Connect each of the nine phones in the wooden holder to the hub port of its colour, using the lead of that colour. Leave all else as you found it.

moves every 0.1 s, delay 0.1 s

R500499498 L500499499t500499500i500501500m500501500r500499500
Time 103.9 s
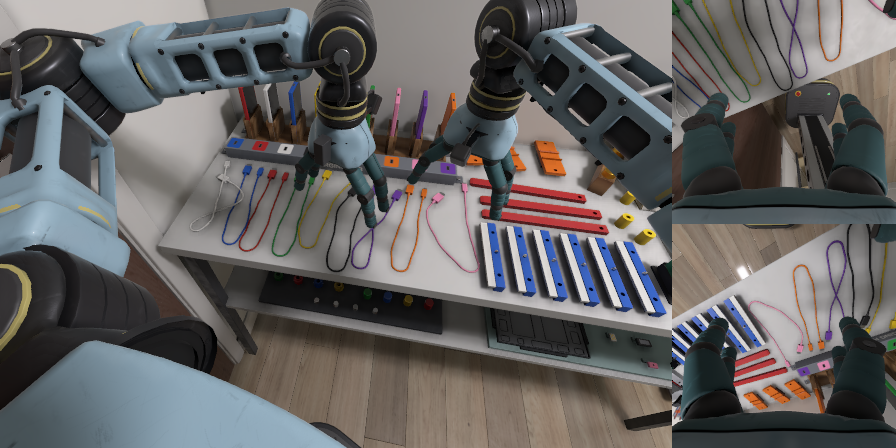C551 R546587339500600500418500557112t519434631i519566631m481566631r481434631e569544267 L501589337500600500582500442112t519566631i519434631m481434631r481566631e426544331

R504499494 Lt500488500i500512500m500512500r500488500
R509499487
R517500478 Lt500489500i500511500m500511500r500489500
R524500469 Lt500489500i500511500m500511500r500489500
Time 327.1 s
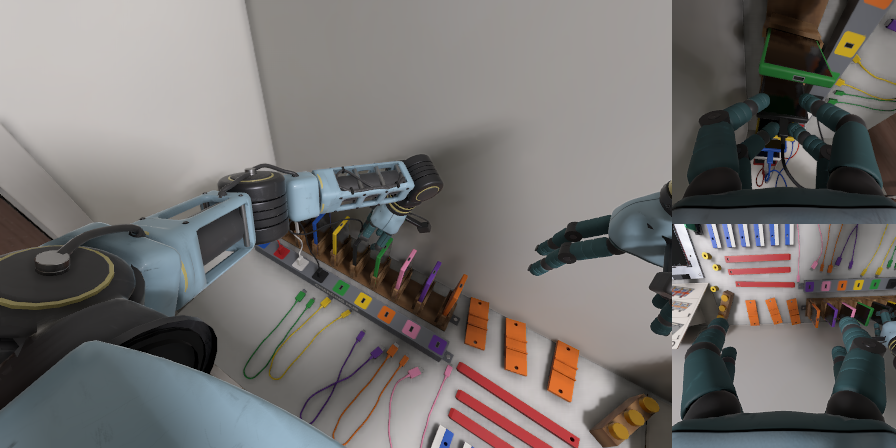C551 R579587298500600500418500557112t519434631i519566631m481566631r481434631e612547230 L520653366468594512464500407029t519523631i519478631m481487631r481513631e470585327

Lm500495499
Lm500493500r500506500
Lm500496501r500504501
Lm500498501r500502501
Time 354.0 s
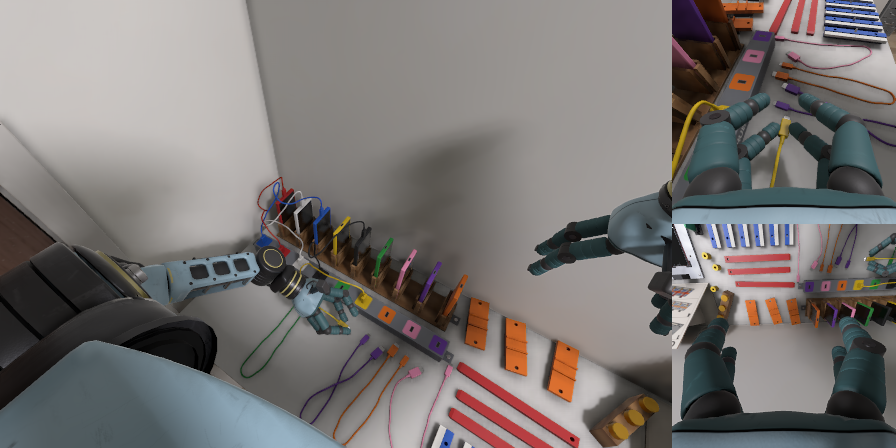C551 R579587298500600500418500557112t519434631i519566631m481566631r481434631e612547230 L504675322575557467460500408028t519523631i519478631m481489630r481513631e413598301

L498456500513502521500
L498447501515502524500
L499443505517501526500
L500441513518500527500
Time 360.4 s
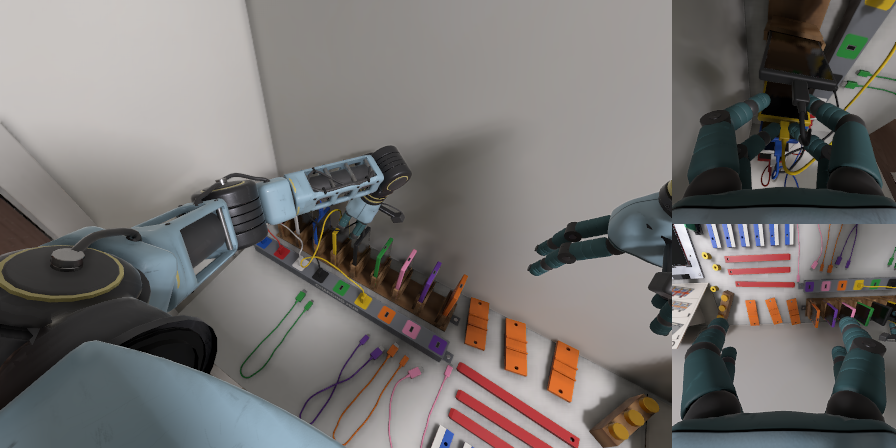C551 R579587298500600500418500557112t519434631i519566631m481566631r481434631e612547230 L508655375470594515460501408028t519523631i519478631m481489630r481513630e460589327

L499500499m500495499r500505499
Lm500495499r500505499
Lm500493500r500506499
Lm500496501r500506501
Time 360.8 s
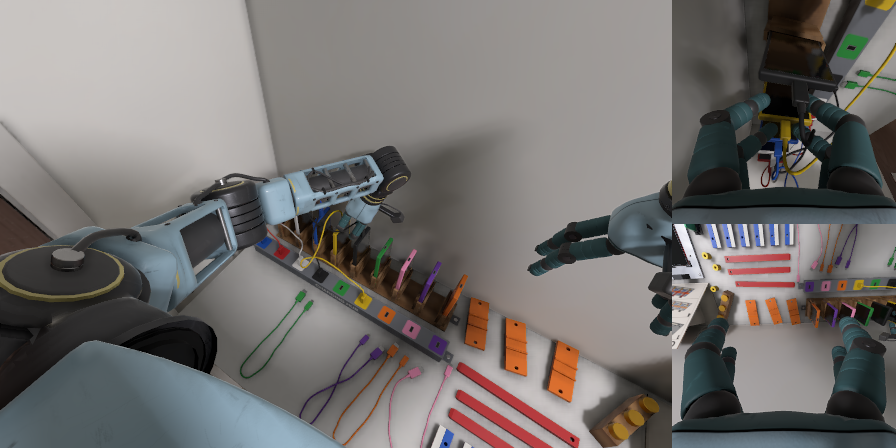C551 R579587298500600500418500557112t519434631i519566631m481566631r481434631e612547230 L508655375470594515460501408028t519523631i519478631m481484629r481518629e460589326

Lr500504502
hold
Lm500501501r500500501
Lm500501501
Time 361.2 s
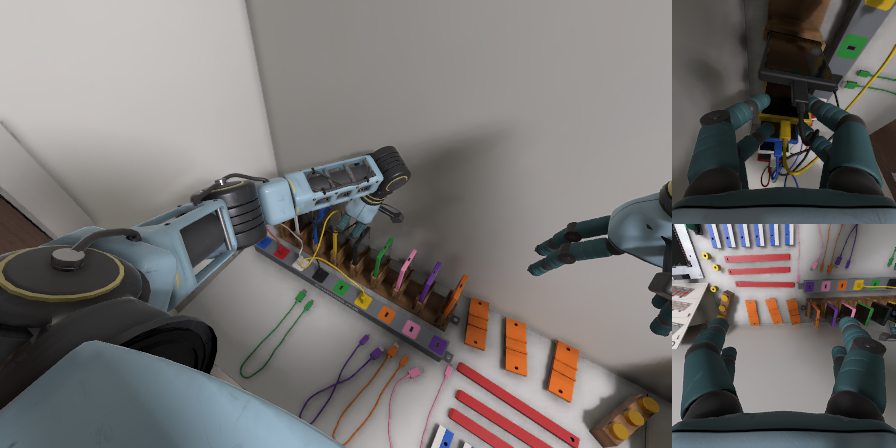C551 R579587298500600500418500557112t519434631i519566631m481566631r481434631e612547230 L508655375470594515460501408028t519523631i519478631m481481630r481522631e460589327

hold
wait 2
Lr500499500
L500497498t500498500i500502500m500502500
L501488498t500494499i500508498m500508498r500493498e501494504
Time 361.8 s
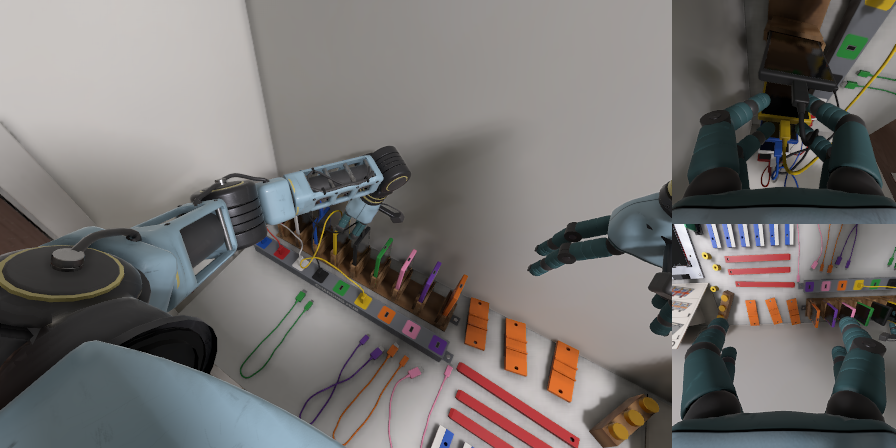C551 R579587298500600500418500557112t519434631i519566631m481566631r481434631e612547230 L508655375470594515460501408028t519523631i519478631m481482631r481521631e460589326

L503476497499500499500t500490497i500516495m500514495r500486495e497491506
L504462495498500495500t500498500i500501500m500497500r500499500e489489508
L502454492497502490500i500497501e479489508
L496453487493506483500
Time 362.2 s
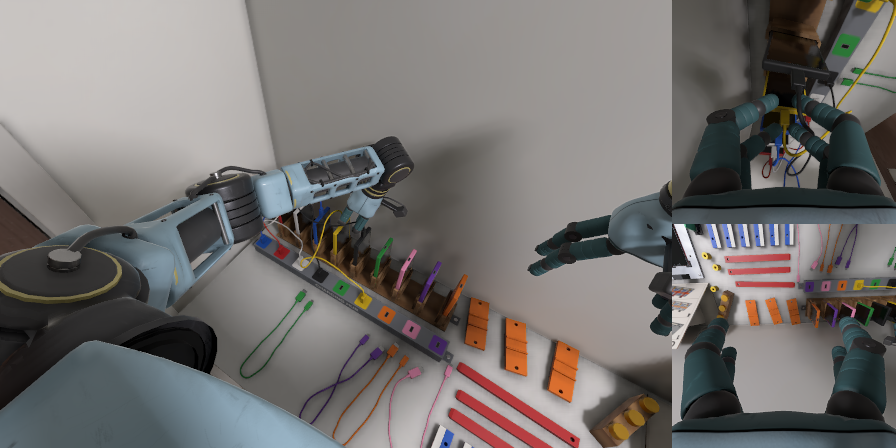C551 R579587298500600500418500557112t519434631i519566631m481566631r481434631e612547230 L509645374473595514460502408013t519516630i519486629m481488629r481514629e455586329

L489459482489509478500
L481470476485512476500t500501500r500502501
L476482473482514476500
L473491471479515478500
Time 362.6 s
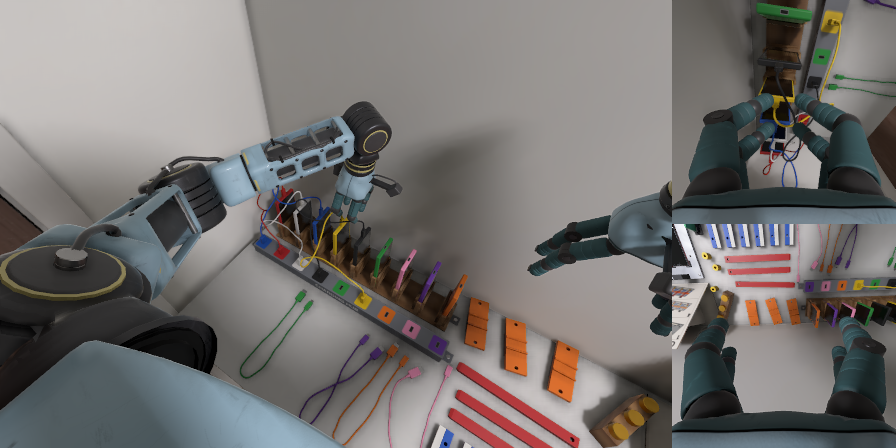C551 R579587298500600500418500557112t519434631i519566631m481566631r481434631e612547230 L506633367500600502450502413021t519519631i519482631m481481631r481518631e437584328

L472497470477515480500
L471501469475514481500
L469505468474512481500
L467512469473506481500
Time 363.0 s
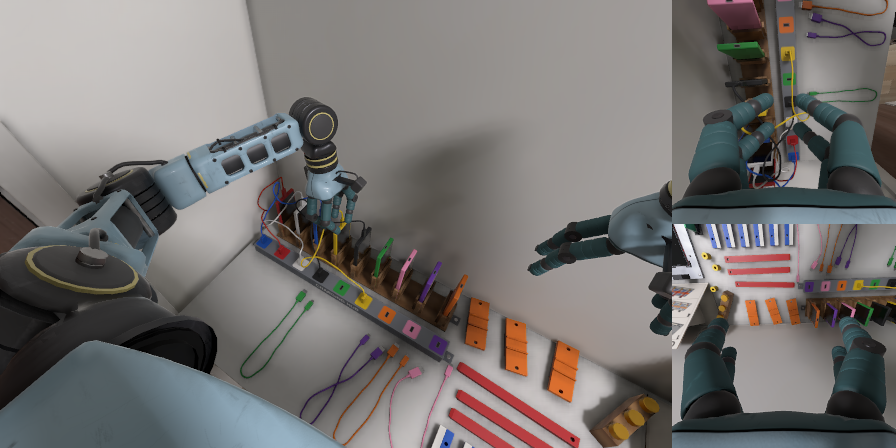C551 R579587298500600500418500557112t519434631i519566631m481566631r481434631e612547230 L497632356522594473435493425021t519519631i519481631m481481631r481519631e423583323

L467519470474499481500
L468527474478489481500
L471532478483481482500
L475535484489474484500
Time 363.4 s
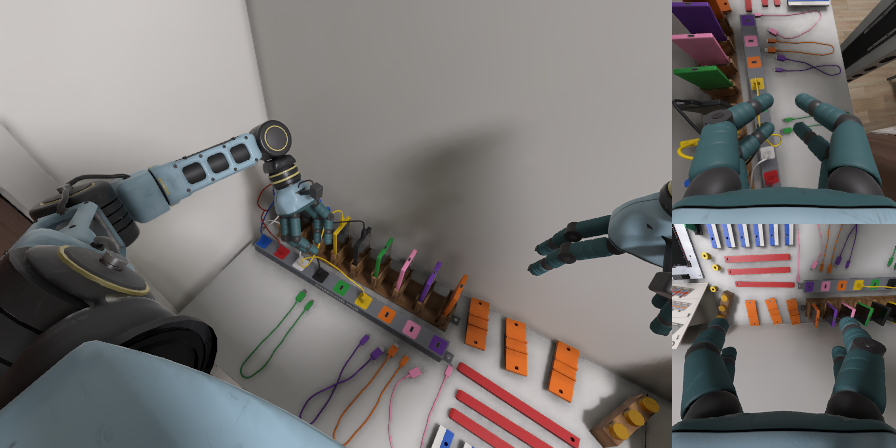C551 R579587298500600500418500557112t519434631i519566631m481566631r481434631e612547230 L486639346544574449435487425021t519519631i519481631m481481631r481519631e412583314

L480535488493471486500
L484535491497469489500e474494473
L486535492500468491500
L487535493502468492500
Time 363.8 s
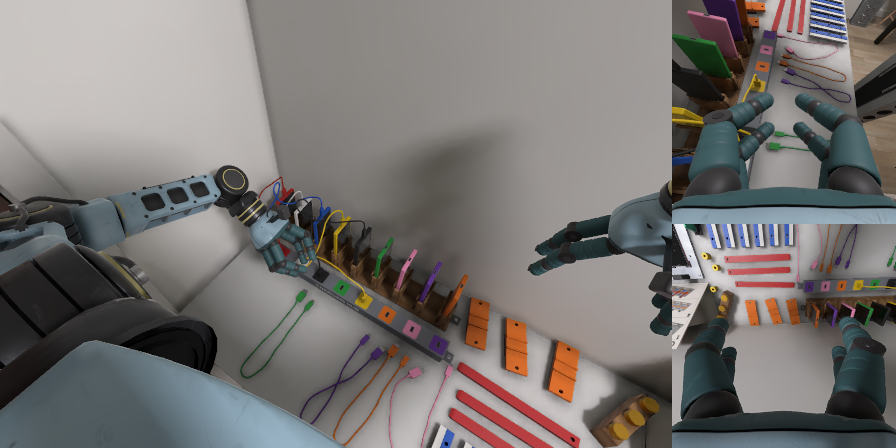C551 R579587298500600500418500557112t519434631i519566631m481566631r481434631e613547230 L480651343571561464463489408021t519519631i519481631m481481631r481519631e402581304

L488534494503467493500
L489534494504467493500
L490534494505467493500
L491534494505467493500
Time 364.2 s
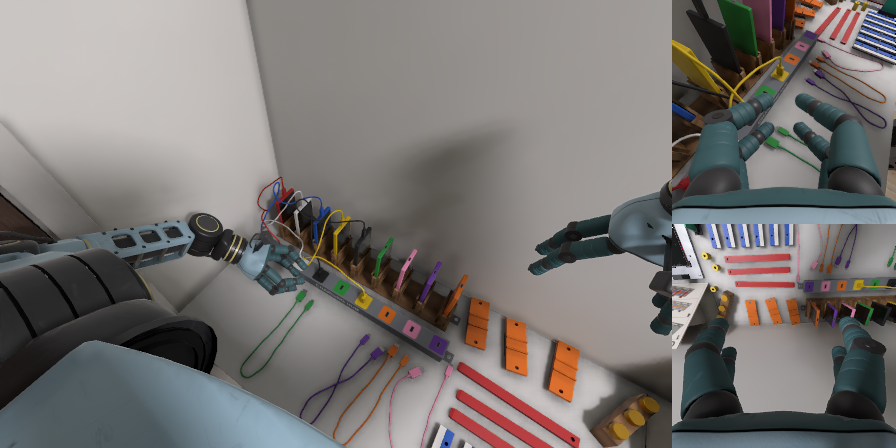C551 R579587298500600500418500557112t519434631i519566631m481566631r481434631e612547230 L476663342584554498501494400022t519519631i519481631m481481631r481519631e398588289

L493533494505467493500
L496532495506467493500
L499530496506469493500
L502526498506472494500
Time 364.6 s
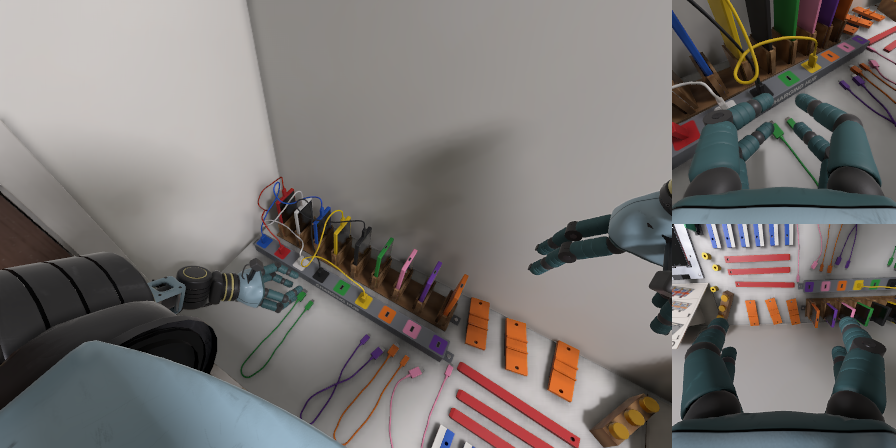C551 R579587298500600500418500557112t519434631i519566631m481566631r481434631e613547231 L473675342582545535540498408022t519519631i519481631m481481631r481519631e405601268

L504521499505477494500
L505515499505483496500
L504510499503488497500
hold
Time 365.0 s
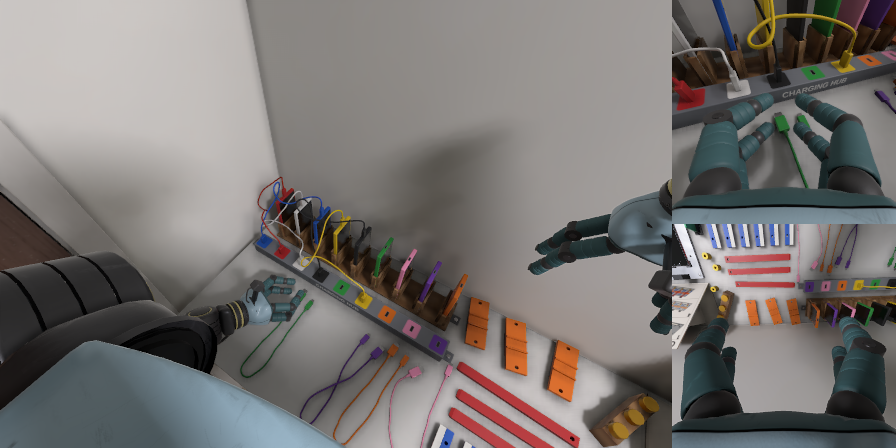C551 R579587298500600500418500557112t519434631i519566631m481566631r481434631e612547231 L473682343572538558563500422022t519519631i519481631m481481631r481519631e418610256

L501501499501497499500
hold
hold
hold
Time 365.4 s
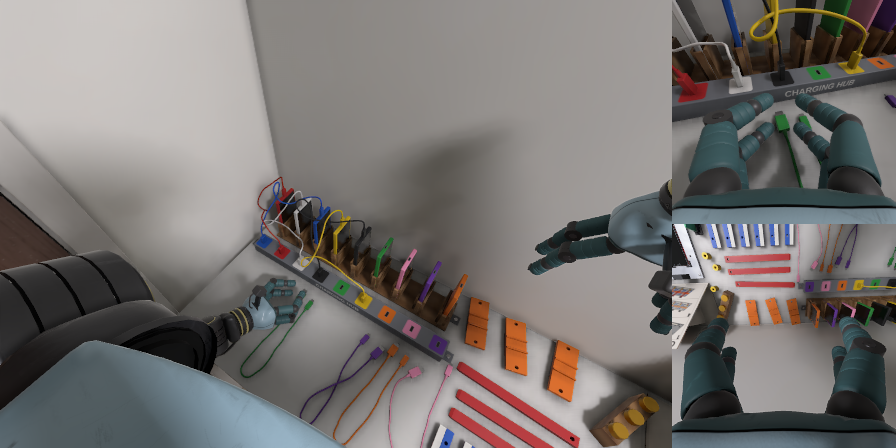C551 R579587298500600500418500557112t519434631i519566631m481566631r481434631e612547231 L473683342570536562566500425022t519519631i519481631m481481631r481519631e420610255

hold
L502501499t500499500i500501500m500501500r500499500
L503504499t500497499i500504499m500504499r500495498
L503507500500499500500t500499500i500500501m500499500r500499500
L504508501i500500501m500500501
L504507502i500499501m500499501
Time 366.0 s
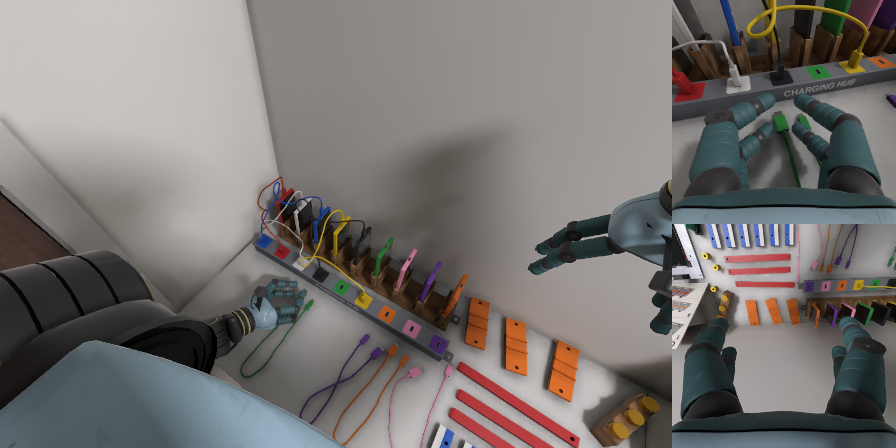C551 R579587298500600500418500557112t519434631i519566631m481566631r481434631e612547231 L474685343570536562566500425018t519518631i519483631m481482631r481517631e422612255

L504506504
L502504504
L502503503
L501502502
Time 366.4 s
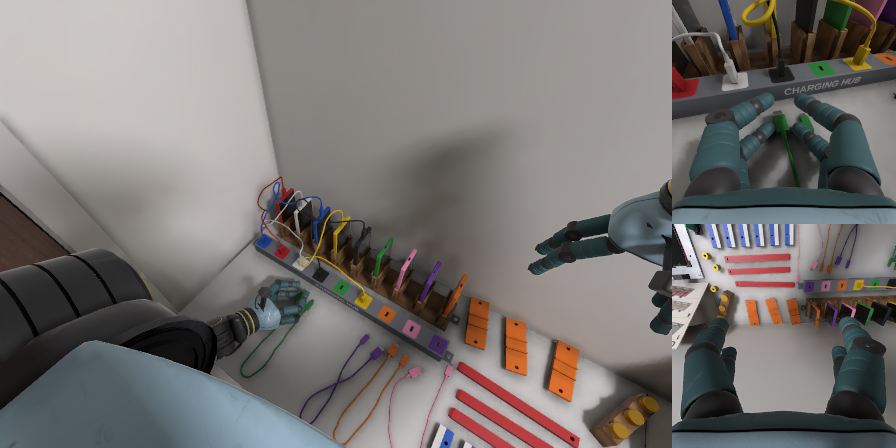C551 R579587298500600500418500557112t519434631i519566631m481566631r481434631e612547231 L476687344570536562567500425020t519518631i519482632m481482631r481518631e424613257

L501502500
L501501500
hold
hold
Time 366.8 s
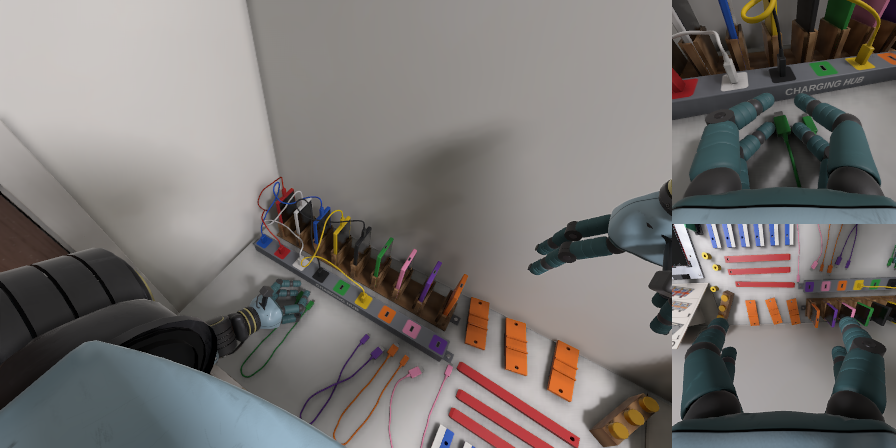C551 R579587298500600500418500557112t519434631i519566631m481566631r481434631e612547231 L476687345570536562567500425020t519518631i519482632m481481631r481518631e424614258

hold
Lt500498500i500504499m500504499r500497499
L500500500t500491497i500515494m500515495r500486495
Lt500483493i500527487m500527488r500474488
Lt500479489i500532481m500533481r500468481
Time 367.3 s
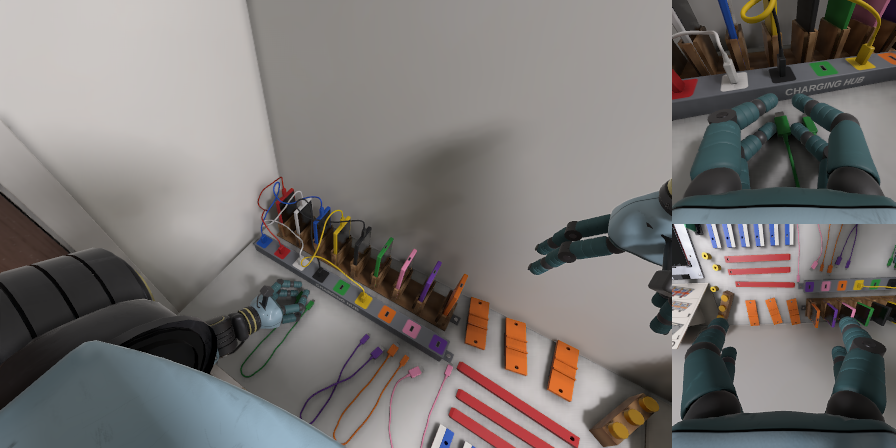C551 R579587298500600500418500557112t519434631i519566631m481566631r481434631e612547231 L476687345569536562567500426000t519510628i519494627m481485631r481513630e424613258

Lt500486493i500521488m500530483r500472484
Lt500494497i500510495m500523489r500480490
Lt500501500i500499500m500514494r500489496
Lt500516504i500491504m500507500r500492499
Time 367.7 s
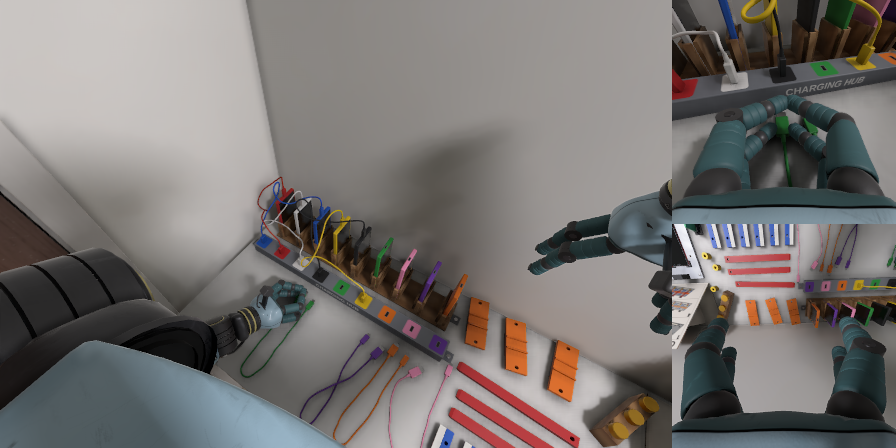C551 R579587298500600500418500557112t519434631i519566631m481566631r481434631e612547231 L476687345569536562567500425000t519509627i519497626m481485631r481513629e424614258

Lt500519503i500487504m500513495r500487494
Lt500517503i500487504
Li500490503r500487494
hold
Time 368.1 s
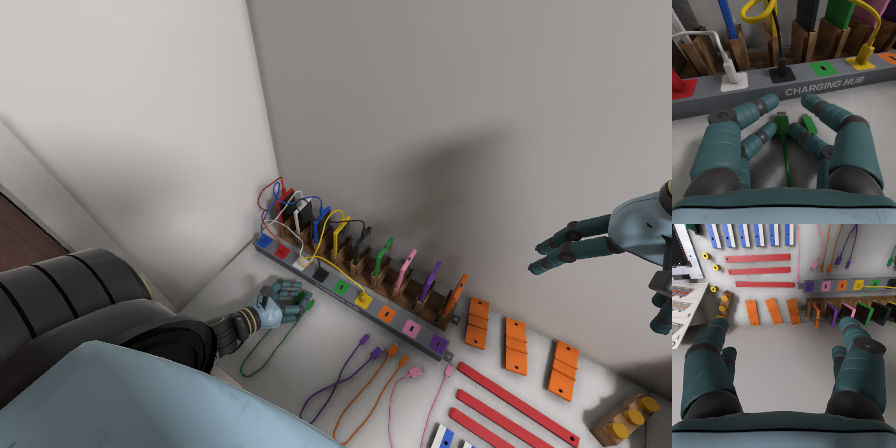C551 R579587298500600500418500558112t519434631i519566631m481566631r481434631e612547231 L476687345569536562567500425027t519527631i519484630m481484631r481512630e424613258

Lm500513495
Li500499500
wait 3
L495497496498504502500
L490493492496509504500
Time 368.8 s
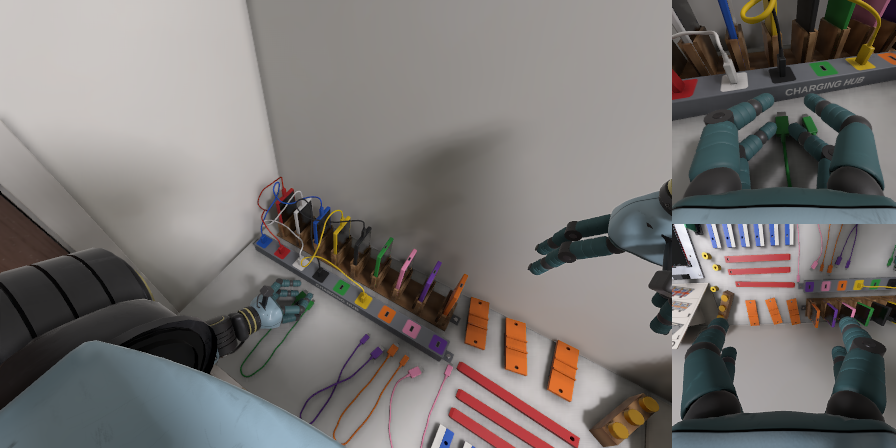C551 R579587298500600500418500557112t519434631i519566631m481566631r481434631e612547231 L476687345570537561566500425030t519528631i519482631m481484631r481512630e423613258

L486489490494515507500
L486487491493520510500
L489487495492524513500e452463548
L494487498492527515500
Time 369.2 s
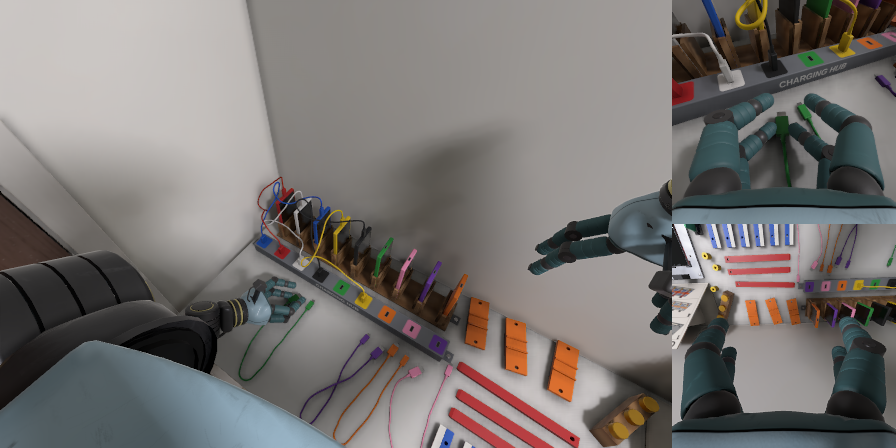C551 R579587298500600500418500557112t519434631i519566631m481566631r481434631e612547231 L472683342576550542548500412030t519528631i519482631m481484631r481512630e408604267

L497487501493528516500
L499487503494528517500
L500488504495528518500
L502488504496528519500
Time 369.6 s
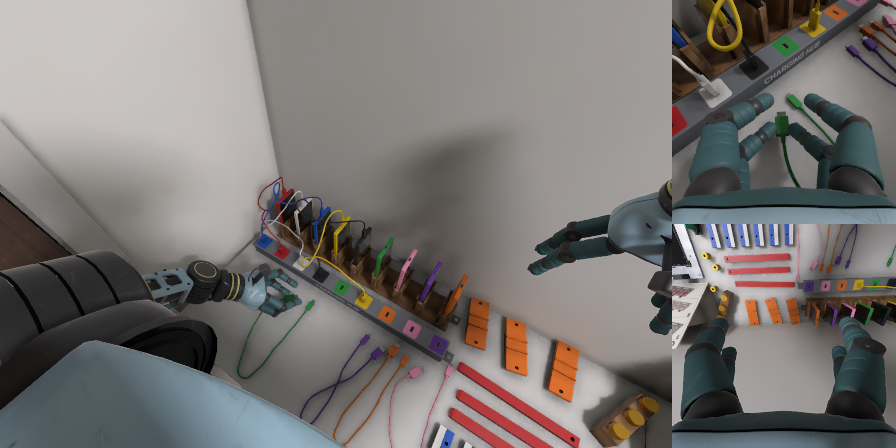C551 R579587298500600500418500557112t519434631i519566631m481566631r481434631e612547230 L471680341573567511516499401030t519528631i519482631m481484631r481512630e400590289

L504488503498527520500
L506488502499525521500
L509489500501524523500
L512490498503523524500
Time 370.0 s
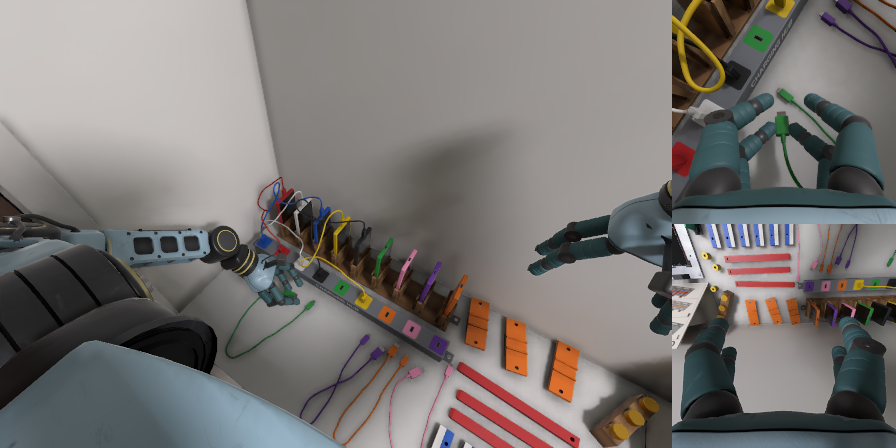C551 R579587298500600500418500557112t519434631i519566631m481566631r481434631e612547230 L473677341554583489485497401030t519528631i519482631m481484631r481512630e403581305

L517492496505521526500
L521493494506519527500
L525494493508517527500
L529495492509515528500
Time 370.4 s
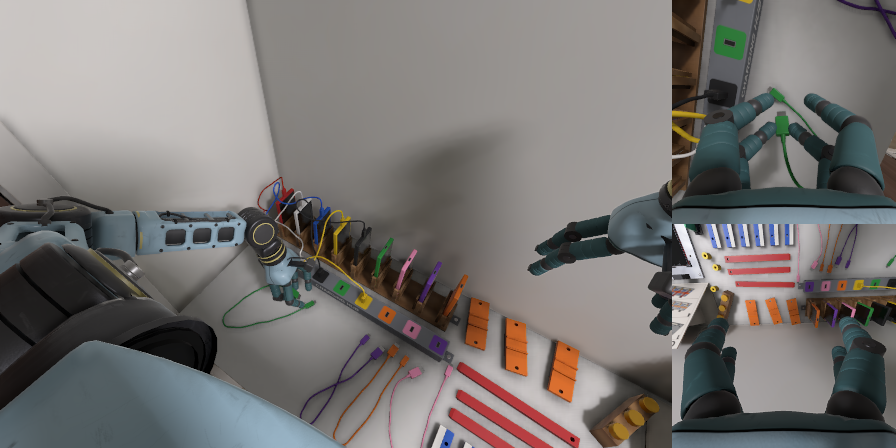C551 R579587298500600500418500557112t519434631i519566631m481566631r481434631e612547230 L479675339522597486462495408030t519528631i519482631m481484631r481512630e410585311

L534497492511514528500
L539498493512513528500
L547500497514512528500
L553501501514510527500
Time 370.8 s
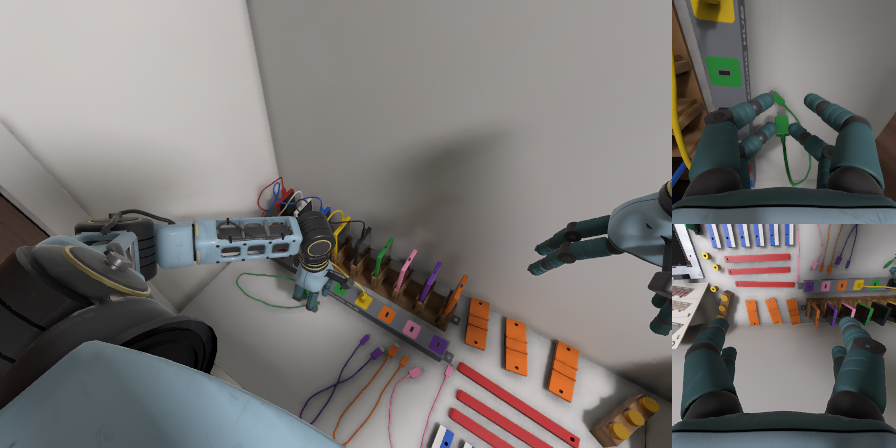C551 R579587298500600500418500557112t519434631i519566631m481566631r481434631e612547230 L491675338486599499449492414030t519528631i519482631m481484631r481512630e429597315

L550503508512508521500
L542505513509506515500
L529506514506504509500
L519506512503503505500
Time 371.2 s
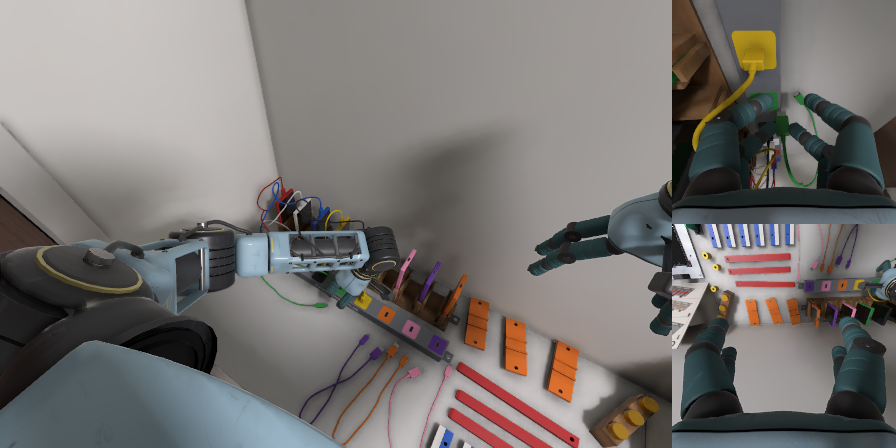C551 R579587298500600500418500557112t519434631i519566631m481566631r481434631e612547230 L505676343466593513445491417030t519528631i519482631m481484631r481512630e453602316

L510503507
hold
hold
hold
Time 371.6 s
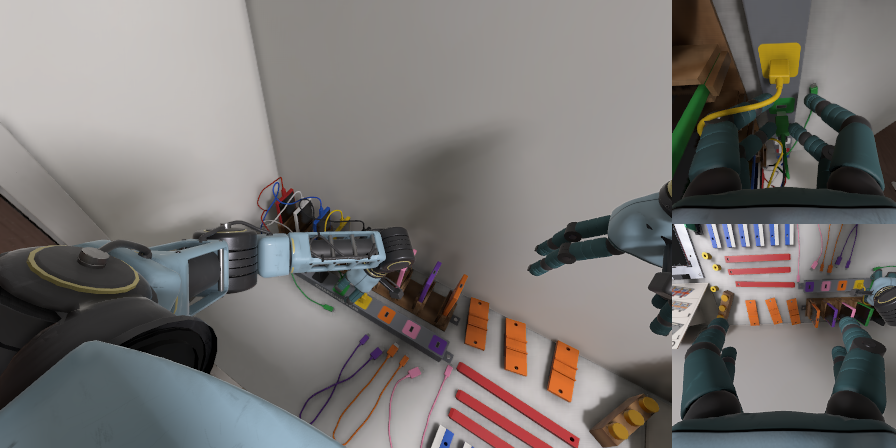C551 R579587298500600500418500557112t519434631i519566631m481566631r481434631e612547230 L508677345464592514444491418030t519528631i519482631m481484631r481512630e457602316

hold
hold
hold
hold
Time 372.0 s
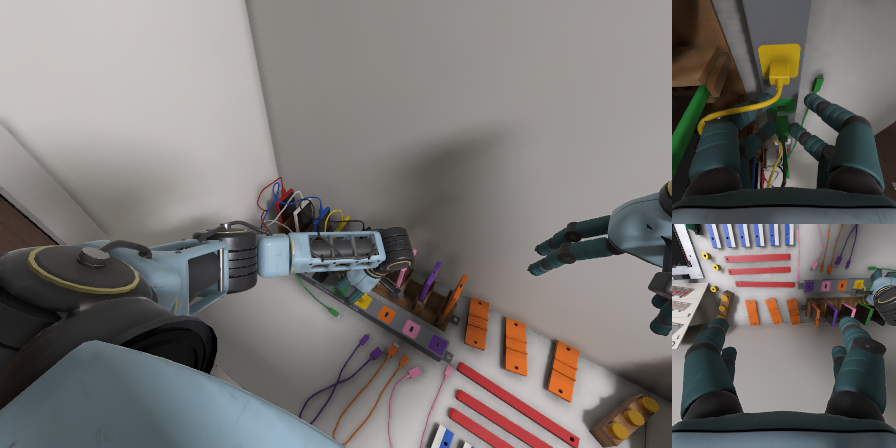C551 R579587298500600500418500557112t519434631i519566631m481566631r481434631e612547230 L508677345464592514444491418030t519528631i519482631m481484631r481512630e457602316

hold
hold
hold
hold
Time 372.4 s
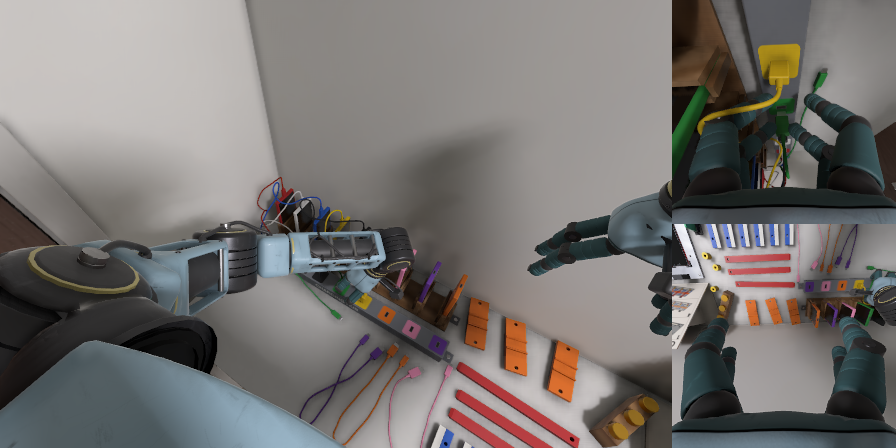C551 R579587298500600500418500557112t519434631i519566631m481566631r481434631e612547230 L508677345464592514444491418030t519528631i519482631m481484631r481512630e457602316

hold
hold
hold
L500502497503501501500
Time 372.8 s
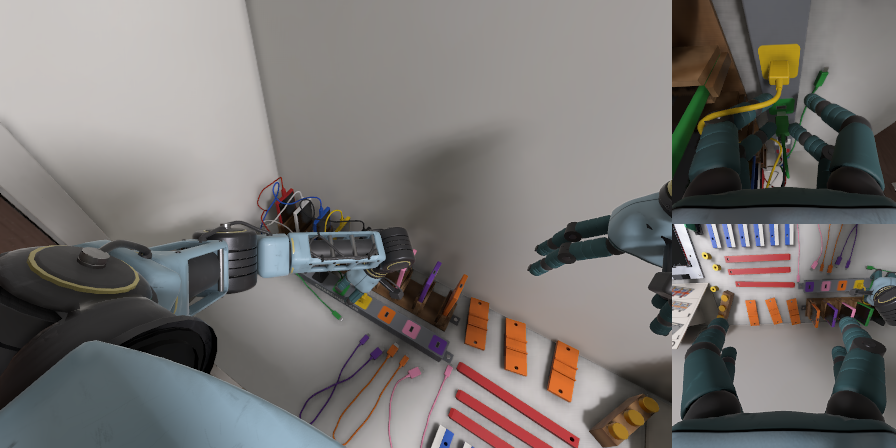C551 R579587298500600500418500557112t519434631i519566631m481566631r481434631e612547230 L508677345464592514444491418030t519528631i519482631m481484631r481512630e457602316

L501504496504501501500
L500505497504501501500
L499504499
hold
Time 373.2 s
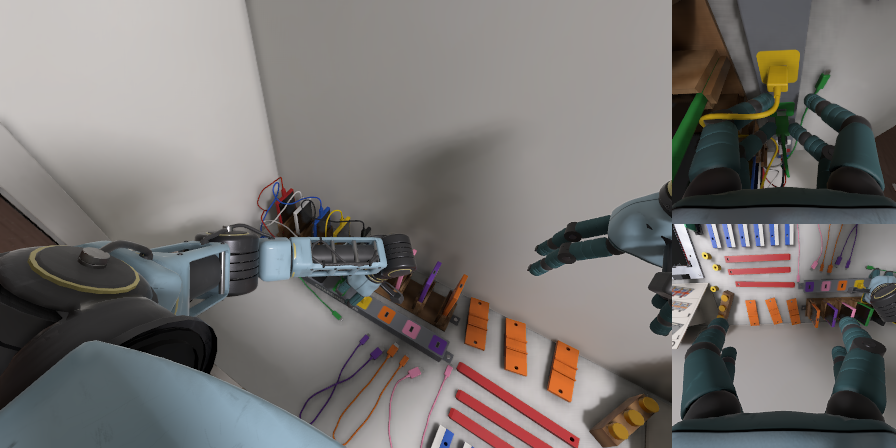C551 R579587298500600500418500557112t519434631i519566631m481566631r481434631e612547230 L508679344463591518443493418030t519528631i519482631m481484631r481512630e458603315

hold
L499500499
hold
hold
